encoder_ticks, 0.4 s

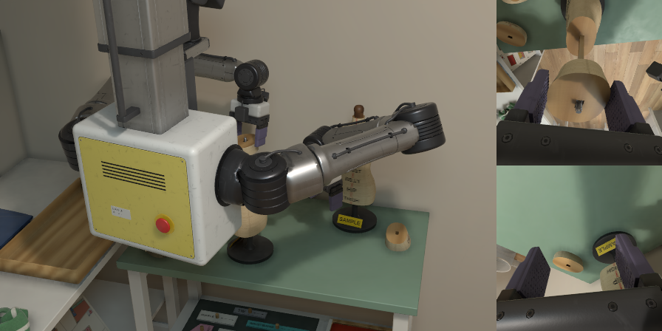R joints 101 42 -121 117 80 -67 105, 461 -200 189, 9 -5 -100, 48 88 0, 79. L joints 103 19 -94 107 111 -88 -99, 409 3 356, -16 2 -99, -12 -99 0, 67. Torso joints 442. Base. Camera -1025 -772 1126, 78 42 -46, 46 -89 -4
3194,2528,671,3381,2960,1290,3241,79,3219,2259,981,3271,3313,1045,921,67,442,0,0,2048

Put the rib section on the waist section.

3194,2528,671,3382,2960,1290,3241,79,3102,2224,973,3114,3482,945,822,61,442,0,0,2048
